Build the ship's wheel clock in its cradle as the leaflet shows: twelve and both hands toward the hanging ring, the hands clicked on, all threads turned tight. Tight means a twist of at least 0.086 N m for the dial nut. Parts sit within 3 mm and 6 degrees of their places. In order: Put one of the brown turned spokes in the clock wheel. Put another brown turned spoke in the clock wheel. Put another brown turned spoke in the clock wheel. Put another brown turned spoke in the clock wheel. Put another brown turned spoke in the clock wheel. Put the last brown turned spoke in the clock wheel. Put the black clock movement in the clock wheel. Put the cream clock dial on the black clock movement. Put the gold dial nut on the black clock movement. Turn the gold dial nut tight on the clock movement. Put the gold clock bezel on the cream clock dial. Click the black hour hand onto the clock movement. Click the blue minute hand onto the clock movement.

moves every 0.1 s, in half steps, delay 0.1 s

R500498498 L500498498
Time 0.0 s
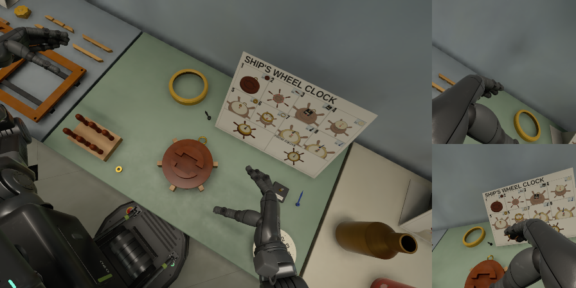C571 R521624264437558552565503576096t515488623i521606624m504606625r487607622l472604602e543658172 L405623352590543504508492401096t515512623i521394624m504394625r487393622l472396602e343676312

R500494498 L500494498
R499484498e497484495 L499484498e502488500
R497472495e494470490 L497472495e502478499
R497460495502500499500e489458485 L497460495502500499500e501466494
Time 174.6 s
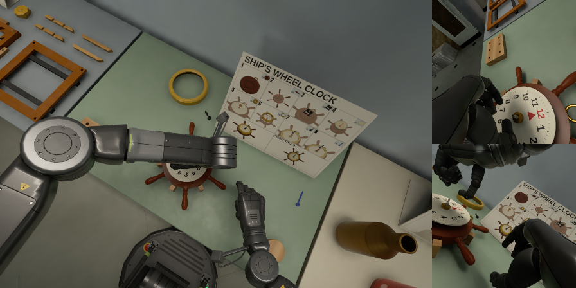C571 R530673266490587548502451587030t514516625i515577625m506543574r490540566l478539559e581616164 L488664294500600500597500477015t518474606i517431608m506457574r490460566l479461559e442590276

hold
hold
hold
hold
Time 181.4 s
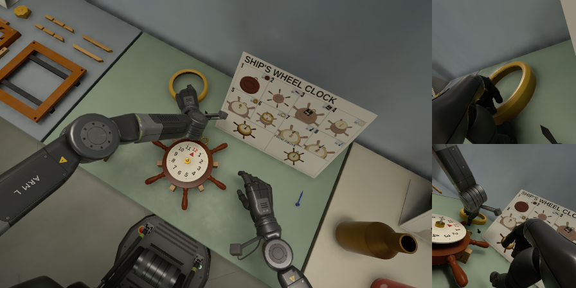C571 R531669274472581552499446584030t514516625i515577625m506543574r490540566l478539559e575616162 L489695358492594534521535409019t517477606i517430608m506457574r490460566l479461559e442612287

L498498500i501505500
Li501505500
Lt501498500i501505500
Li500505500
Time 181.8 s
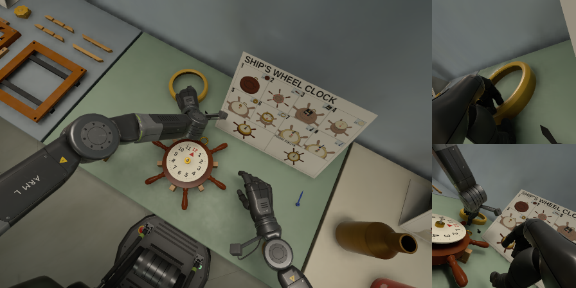C571 R531669274472581552499446584030t514516625i515577625m506543574r490540566l478539559e575616162 L489695358492594534521535409011t517472606i518436608m506457574r490460566l479461559e442612287

Lt501497500i500503500
Lt500496500i500500499
Lt500496500
Lt500496500i500499500
Lt500500499i500502499
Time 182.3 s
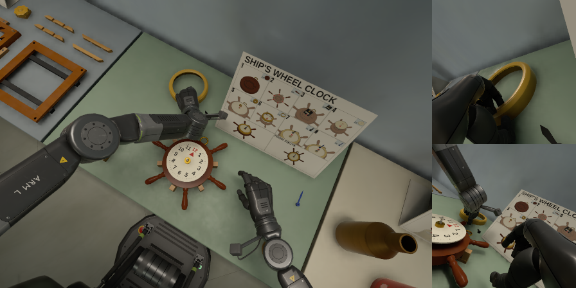C571 R531669274472581552499445584030t514516625i515577625m506543574r490540566l478539559e575616162 L489695358492594534521535409006t518467607i518437608m506457574r490460566l479461559e442612287

Lt500498498i501506498m500500498r500500498l500500498
Lt500495497i501509496m501500497r500500497l501500497
L498496500t501494497m501500497
L499486498t501492497m500500497r500500497l501499497
L495474495i501507497m500500497r500500497
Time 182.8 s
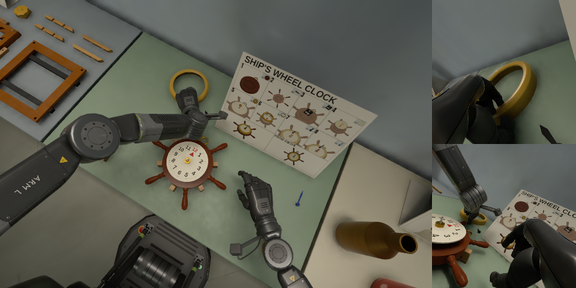C571 R531669274472581552499446584030t514516625i515577625m506543574r490540566l478539559e575616162 L489694358492594534521535409005t518468606i518440607m506457570r490460562l479460556e442611288

L489462477500502498500m500500497l500500498
L481454452500504498500m500500497r500500497l500500498e452446544
L474448430500504498500
L472444415502506499500m500500497r500499497l500499498
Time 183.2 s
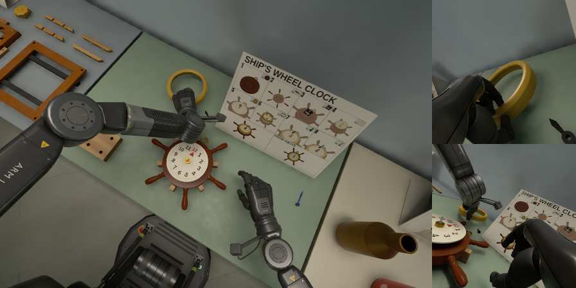C571 R531669274472581552499446584030t514516625i515577625m506543574r490540566l478539559e575616162 L485684347494594534520535408005t518468606i518440608m506457567r491460559l479460553e433601296

L472444406502508499500
L472450404500508500500m500500497r499499498l500499498
L474454405500508500500
L479456404500508500500
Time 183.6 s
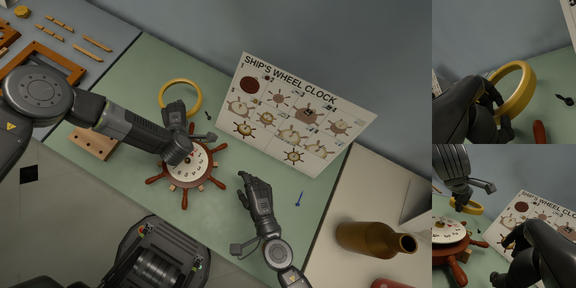C571 R531669274472581552499445584030t514516625i515577625m506543574r490540566l478539559e575616162 L481675329497593535515535408004t518467606i518440608m506456564r490459557l478459551e425590300

L482460399500510500500m500499499r500498499l500499500
L486466398500512500500
L491474395500514500500
L496482390500516500500
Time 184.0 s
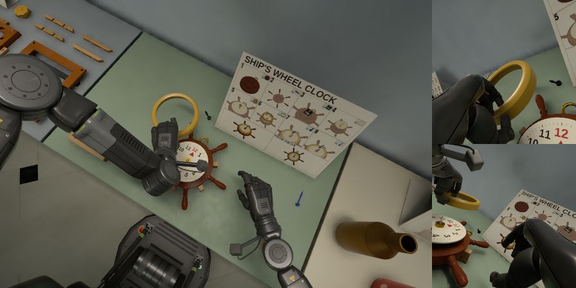C571 R531669274472581552499446584030t514516625i515577625m506543574r490540566l478539559e575616162 L478668307501594535506535407005t518467606i518440608m506456563r490457556l478458551e426586300

L506496392500518502500
L514508394500520502500
L525522399499522504500
L531534409499522504500
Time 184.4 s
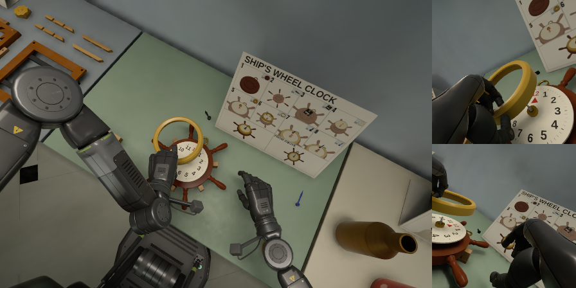C571 R531669274472581552499446584030t514516625i515577625m506543574r490540566l478539559e575616162 L482670285504594535492535407005t518467606i518440608m506456563r490457556l478458551e436591296

L523538440500516502500
L509532473500508500500
L500520492500504500500
hold
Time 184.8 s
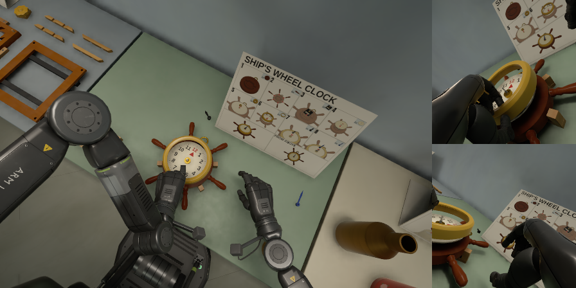C571 R531669274472581552499446584030t514516625i515577625m506543574r490540566l478539559e575616163 L485677277506594534485534407005t518467606i518440608m506456563r490457556l478458551e443597292

hold
hold
L498496500499500504500
L496496501499500506500
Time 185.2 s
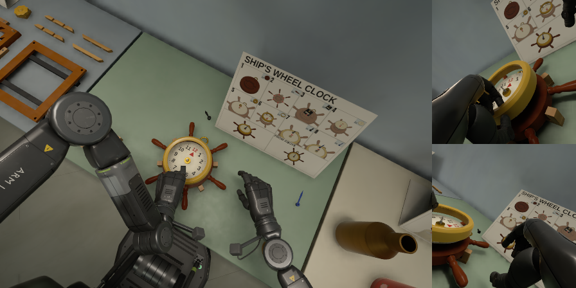C571 R531669274472581552499445584030t514516625i515577625m506543574r490540566l478539559e575616162 L485677277505594533484534407005t518467606i518440608m506456563r490457556l478458551e443597292

L495498503
L496502501
hold
hold
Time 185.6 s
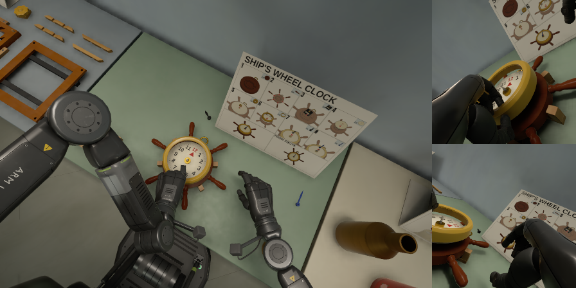C571 R531669274472581552499446584030t514516625i515577625m506543574r490540566l478539559e575616162 L485677277503594533483533407005t518467606i518440608m506456563r490457556l478458551e443597292

hold
L498502500
L498506500
L498508500
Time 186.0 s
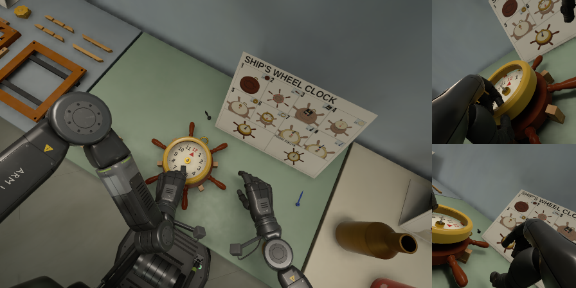C571 R531669274472581552499446584030t514516625i515577625m506543574r490540566l478539559e575616162 L485678278503594533483533407005t518467606i518440608m506456563r490457556l478458551e443598291

L496508499
L496506499
L498500500500500500500
hold
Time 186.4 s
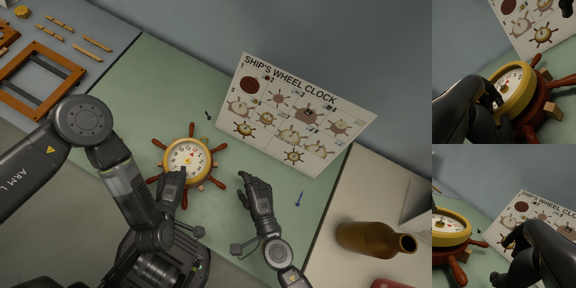C571 R531669274472581552499446584030t514516625i515577625m506543574r490540566l478539559e575616162 L485680278503594533483533407005t518467606i518440608m506456563r490457556l478458551e443599291

L498496500
L496498499
L496504499
L498512500
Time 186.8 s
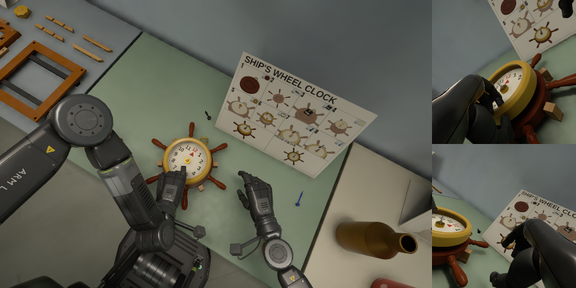C571 R531669274472581552499445584030t514516625i515577625m506543574r490540566l478539559e575616162 L485680278503594533483533407005t518467606i518440608m506456563r490457556l478458551e443599291

L498514500
L498512500500500500500t500495498i501506497
L498508500t500498499i500502499
Lt500501500i500499500
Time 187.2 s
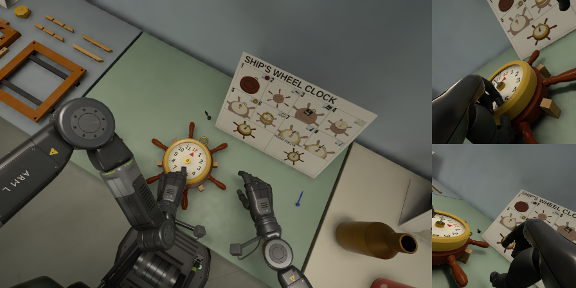C571 R531669274472581552499445584030t514516625i515577625m506543574r490540566l478539559e575616162 L485683278503594533483533407005t517468606i518439607m506456563r490457556l478458551e443600291

Lt500502500
Lt500503500i500498500
Lt500503500i499497500
Lt500505500i499493501m500500502r500501501l500501501
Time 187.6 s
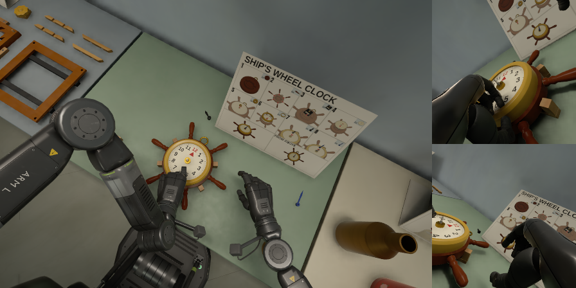C571 R531669274472581552499445584030t514516625i515577625m506543574r490540566l478539559e575616162 L485683278503594533483533407010t517471606i518437607m506456563r490457556l478458551e443601291

Li499492501m500501506r500501502l500500503
Li499493501m500502507r500502506l501502505
Lm500501507r500501504l500501503
Li500501500m500500505r500502504l501502505
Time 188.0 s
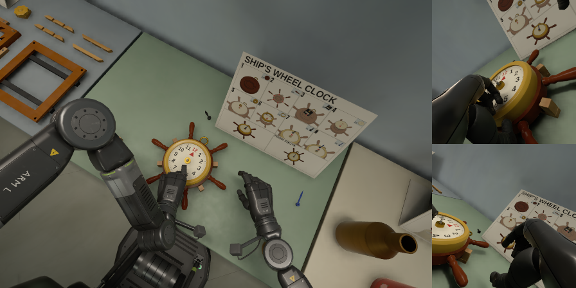C571 R531669274472581552499446584030t514516625i515577625m506543574r490540566l478539559e575616162 L485683278503594533483533407016t517474606i517429608m506457570r490459561l478460555e443601290

Lm500499504r500502503
Lr500501503
Lr500500502
Ll500500501
L498494500r500499502
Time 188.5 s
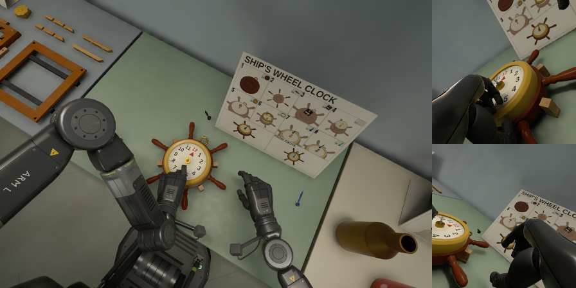C571 R531669274472581552499445584030t514516625i515577625m506543574r490540566l478539559e575616162 L485683278503594533483533407016t517475606i517431608m506456574r490461564l479461559e443601291

L497472497
L498448501
L506442518492496498500
L513452538484494496500e460456527
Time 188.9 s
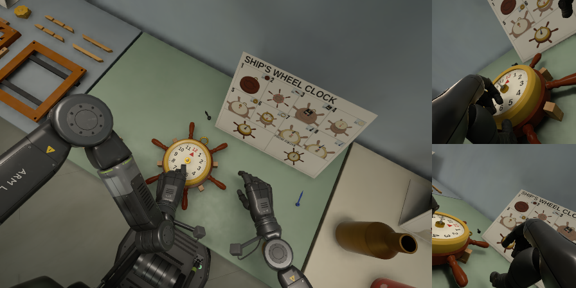C571 R531669274472581552499445584030t514516625i515577625m506543574r490540566l478539559e575616162 L485676278503595532483532407016t517474606i517431608m506456574r490460566l479461560e442594293

L523470564477490494500e442460533
L530486586470490495500
L534498597470494497500
L535506599474498498500
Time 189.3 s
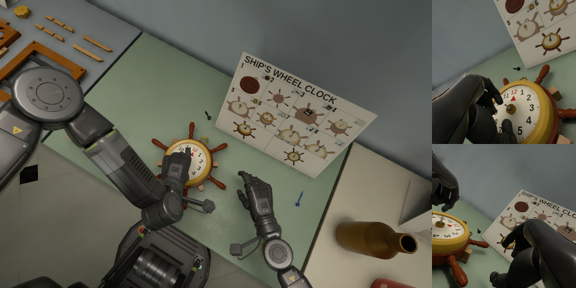C571 R531669274472581552499446584030t514516625i515577625m506543574r490540566l478539559e575616162 L492672295504599512491512401016t517474606i517431608m506456574r490460566l479461560e429587299

L533512599478502497500
L531518598484508498500
L528524596489514501500
L528530596493518504500
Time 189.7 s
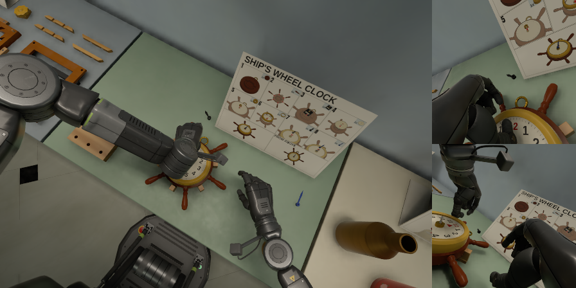C571 R531669274472581552499446584030t514516625i515577625m506543574r490540566l478539559e575616162 L499676315504600499486499401016t517474606i517431608m506456574r490460566l479461560e425587300

L526536593497522505500
L525540591503526505500
L521546588507530506500
L520548579509530506500e528560478
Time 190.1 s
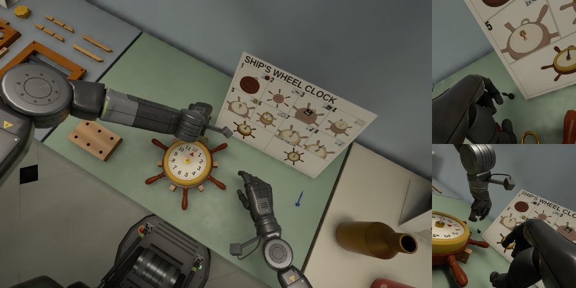C571 R531669274472581552499446584030t514516625i515577625m506543574r490540566l478539559e575616162 L504683333500600497471498404016t517474606i517431608m506456574r490460566l479461560e430594298

L510544550507520504500e519560480
L500538518504508501500
L498522501
L499508498
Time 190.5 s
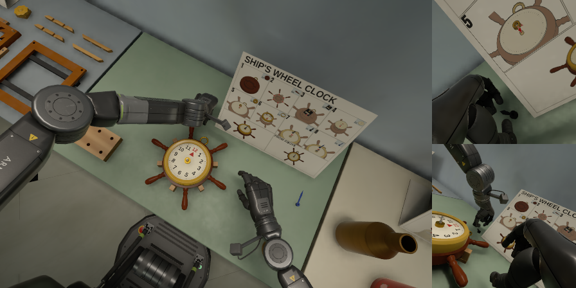C571 R531669274472581552499446584030t514516625i515577625m506543574r490540566l478539559e575616162 L506692342498600501460500408016t517474606i517431608m506456574r490460566l479461560e433603295

hold
hold
L499512498502496500500
L499526498501494502500
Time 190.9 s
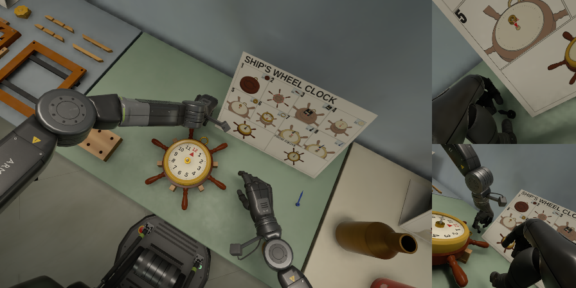C571 R531669274472581552499446584030t514516625i515577625m506543574r490540566l478539559e575616162 L506693342498600501461500408016t517474606i517431608m506456574r490460566l479461560e434604294

L499526498
L498516500
L496512499
L497512497
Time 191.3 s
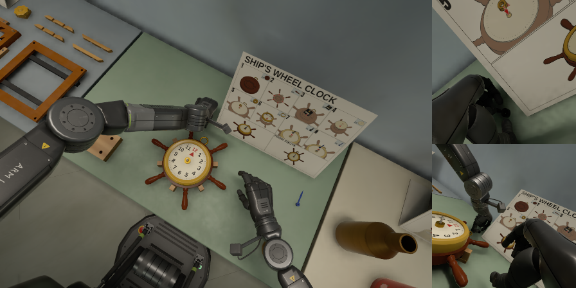C571 R531669274472581552499446584030t514516625i515577625m506543574r490540566l478539559e575616162 L506697342496600501462500407016t517474606i517431608m506456574r490460566l479461560e436608292

L498506500
hold
hold
Lt500497500i500502501
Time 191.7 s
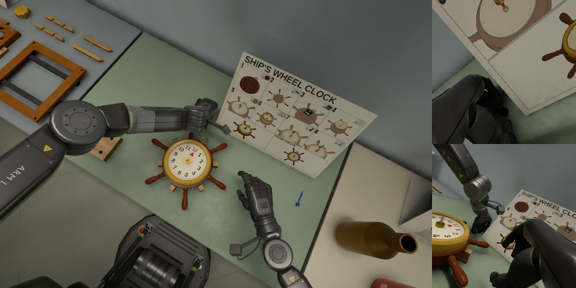C571 R531669274472581552499445584030t514516625i515577625m506543574r490540566l478539559e575616162 L506698342497600502462500407016t517475606i517432607m506456574r490460566l479461560e437608292

Lt500495500i500504501
hold
Li500504501
Lt500498500i500504501
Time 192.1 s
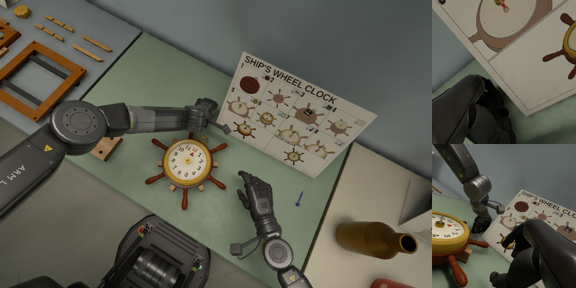C571 R531669274472581552499446584030t514516625i515577625m506543574r490540566l478539559e575616162 L506698343497600502462500407009t517470606i518436607m506456574r490460566l479461560e437608292

Li500504501
Lt500498500i500504500
Lt500497500i500504500
Lt500497500i500504500
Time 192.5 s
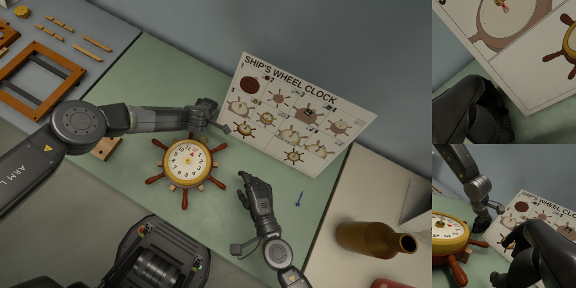C571 R531669274472581552499445584030t514516625i515577625m506543574r490540566l478539559e575616162 L506698343497600502462501407005t517468606i518440607m506456574r490460566l479461560e437608292

Lt500499500i500499501
Li500501500m500500499r500500499l500500499
Lt501498499i501503499m500500497r500500497l501500497
L497502497
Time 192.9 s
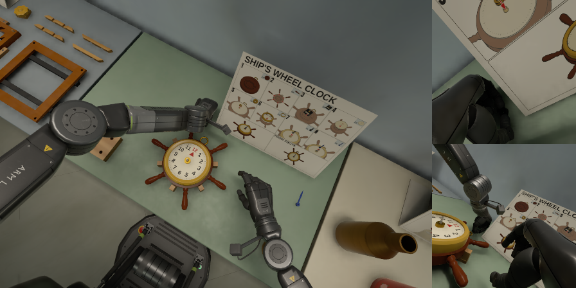C571 R531669274472581552499445584030t514516625i515577625m506543574r490540566l478539559e575616162 L506698342497600502462501407004t517467606i518440607m507456573r490460565l479461559e437608292

L497492497t501497499i501504499m500500497r500500497l501499497
L495478495t500497499m500500497r500500497l500500497
L486460490500508502500m500500497r500500497
L472448481499516506500t500496499m500500497r500500497l500500498
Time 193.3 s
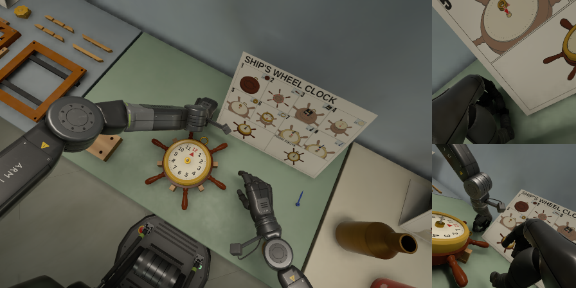C571 R531669274472581552499445584030t514516625i515577625m506543574r490540566l478539559e575616162 L505693341495600502459500409003t518466606i519441607m507456568r490460560l479461555e434604294

L458438471496524509500i500504499m500500497l500499498
L450434461495532513500
L449434456495536513500m500499498r499499499l500499499
L452438451495538511500
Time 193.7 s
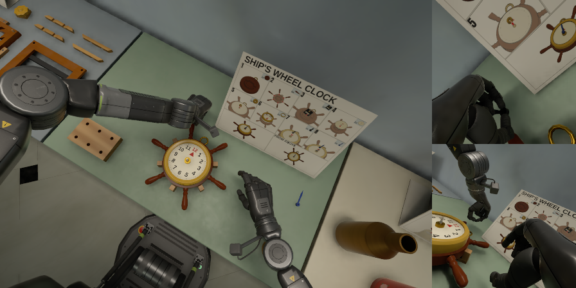C571 R531669274472581552499445584030t514516625i515577625m506543574r490540566l478539559e575616162 L496681334489599501442494419003t518466606i518441608m507456566r490460559l479460553e420591301

L457446448496538509500
L462452445494538507500i501504498m500500499r500499499l500499499
L467460442495538505500
L474466440496538501500
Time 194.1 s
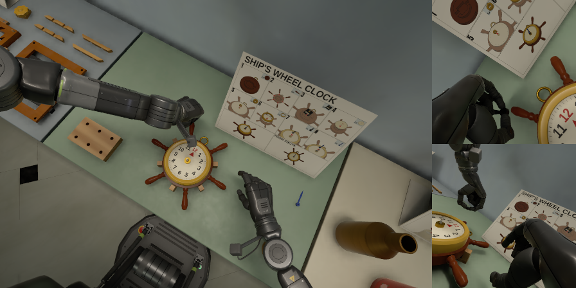C571 R531669274472581552499445584030t514516625i515577625m506543574r490540566l478539559e575616162 L488671323484599503423489438003t518466606i518441608m507455564r490458558l478459552e408581303

L481476436497540497500
L488484433497538495500e471478499
L495494431498538493500e482492500
L499504430496536491500e484502500
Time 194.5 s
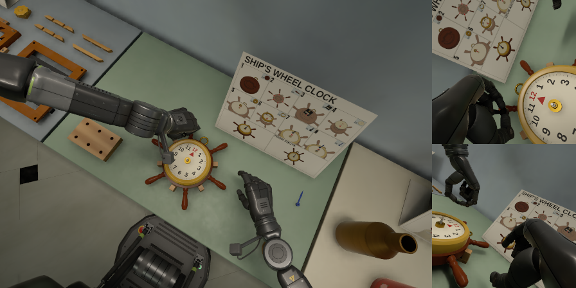C571 R531669274472581552499446584030t514516625i515577625m506543574r490540566l478539559e575616162 L486668307489599505407492465003t518466606i519441608m507455564r490458557l478458552e402577303

L505512429495536486500e485518501
L511520433496532484500
L510526451497524489500
L505528472498514493500
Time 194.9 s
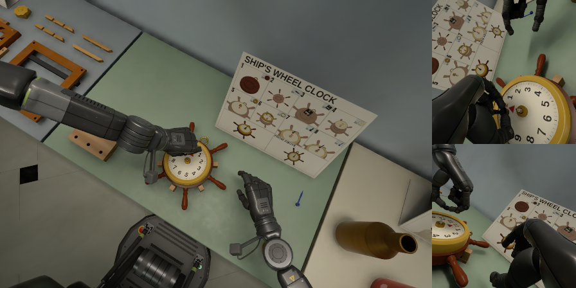C571 R531669274472581552499446584030t514516625i515577625m506543574r490540566l478539559e575616162 L488673295499600504401499485003t518466606i519441608m507455564r490458557l478458552e400582304

L500518490
hold
L498498500
hold
L499500498500502500500
L499500498496514499500
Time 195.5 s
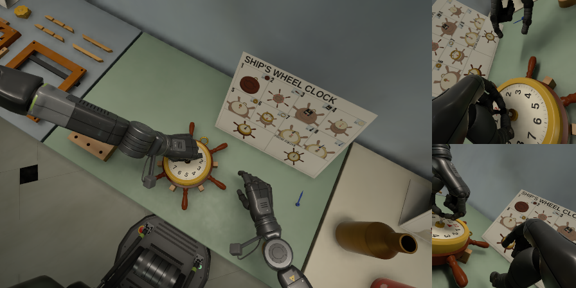C571 R531669274472581552499446584030t514516625i515577625m506543574r490540566l478539559e575616162 L489675295500600504401500487003t518466606i519441608m507455564r490458557l478458552e400584304

L500502500494526499500
L501506504496520499500
L500512502
L499510498
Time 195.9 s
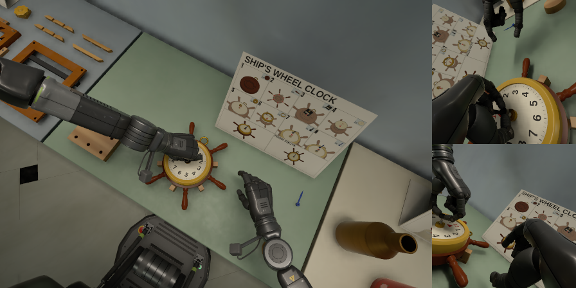C571 R531669274472581552499446584030t514516625i515577625m506543574r490540566l478539559e575616162 L489677295500600501400500500003t518466606i519441608m507455564r490458557l478458552e405579304

hold
hold
hold
L498502500
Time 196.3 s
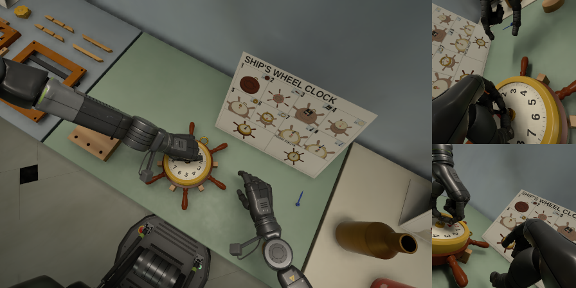C571 R531669274472581552499446584030t514516625i515577625m506543574r490540566l478539559e575616162 L489677295500600501400500499003t518466606i519441608m507455564r490458557l478458552e405579304

L498506500502500500500
L498508500
L498508500
hold
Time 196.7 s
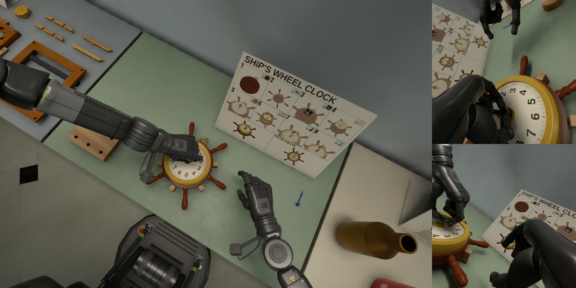C571 R531669274472581552499446584030t514516625i515577625m506543574r490540566l478539559e575616162 L489678295500600502400500500003t518466606i519441608m507455564r490458557l478458552e405581304

hold
hold
hold
L499488498
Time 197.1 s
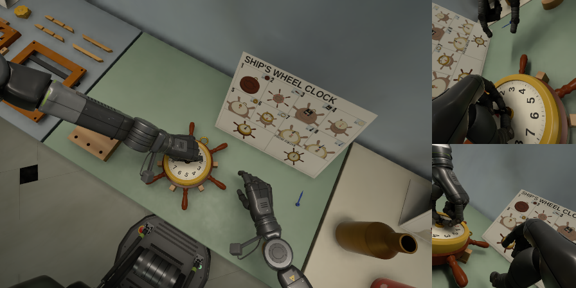C571 R531669274472581552499446584030t514516625i515577625m506543574r490540566l478539559e575616162 L489679295500600502400500499003t518466606i519441608m507455564r490458557l478458552e405581304

L499480498
L498484500
hold
hold
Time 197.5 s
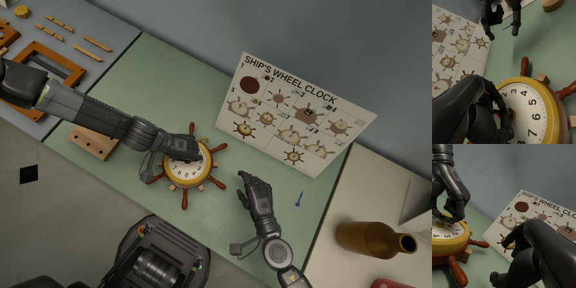C571 R531669274472581552499446584030t514516625i515577625m506543574r490540566l478539559e575616162 L489677295500600502400500499003t518466606i519441608m507455564r490458557l478458552e405579304

hold
hold
L497498497511502505500
L497498497520502509500
L497498495524502512500
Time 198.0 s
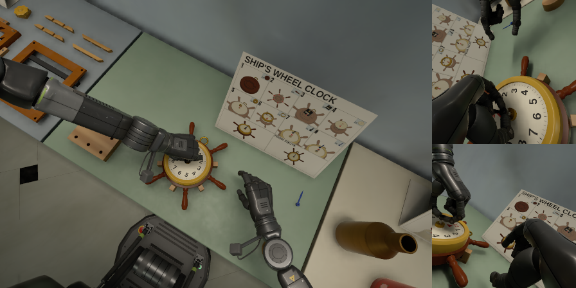C571 R531669274472581552499446584030t514516625i515577625m506543574r490540566l478539559e575616162 L489677295496600509400496500003t518466606i519441608m507455564r490458557l478458552e405581304

L499500498522504512500
L499502498515504508500
L498504500
L498504500
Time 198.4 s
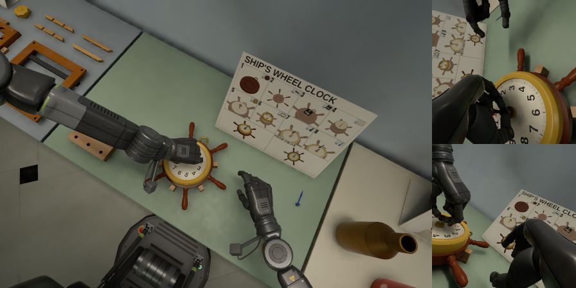C571 R531669274472581552499446584030t514516625i515577625m506543574r490540566l478539559e575616162 L489677295491598520400491502003t518466606i519441608m507455564r490458557l478458552e407582304

hold
hold
hold
L497500497499498498500
